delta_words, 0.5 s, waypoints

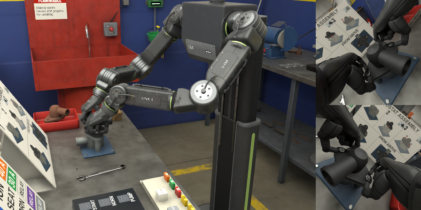R -262 549 1293, 5 99 -9, -84 0 -55, 12, tips 13 23 90, 14 58 92, 6 36 58, -8 34 51, -18 34 45. L -224 549 1195, 0 99 11, 100 0 2, 11, tips 14 -23 90, 14 -57 91, 6 -36 58, -8 -34 50, -18 -33 46. Base. Camera 624, 0 34 94, 100 -1 0

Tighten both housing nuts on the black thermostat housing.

R right 0 tipaway 0 close 9t502505500i501492500m500500505r500500505l501498505 L right 0 close 8t500496500i500508500m499500505r500501505l501500504 B500500500
